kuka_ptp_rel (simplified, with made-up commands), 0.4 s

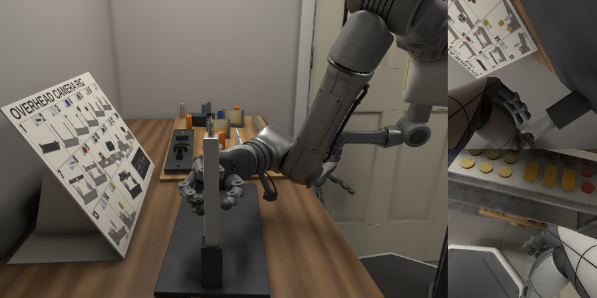R joints 2 14 -33 97 -155 87 -162, 299 -20 556, -62 1 -78, 73 36 -58, 104, tips 9 -10 133, 25 112 135, 7 113 135, -11 113 131. L joints 23 104 -89 110 1 -95 68, 281 827 924, -50 86 -1, -86 -50 0, 21, tips 15 -30 134, 25 -67 136, 8 -68 135, -11 -46 60. Torso joints 671. Base. Camera 7 1220 1177, 51 -79 -33, -84 -54 0

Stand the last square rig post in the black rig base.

L: PTP_REL {A1 4.51, A2 -1.93, A3 5.75, A4 9.39, A5 6.68, A6 -5.86, A7 -2.67}
L: GRIP(31.5)
L: SET_thumb({thumb_x -0.1, thumb_y 0.6, thumb_z -0.3})
L: SET_index({index_x -0.1, index_y -3.3, index_z 0.0})
L: SET_middle({middle_x -1.0, middle_y -3.2, middle_z 0.0})
L: SET_ring({ring_x 0.0, ring_y 2.7, ring_z 9.0})
